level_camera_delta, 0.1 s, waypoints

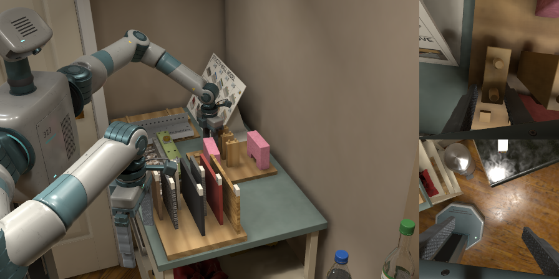R -185 766 869, 0 100 0, -19 0 -98, 128. L -34 1112 1807, 0 100 0, 55 0 -83, 44. Base. Camera 1146, -2 51 86, 100 4 0

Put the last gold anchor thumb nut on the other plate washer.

R500500500 L500499500500501500460 B500500500
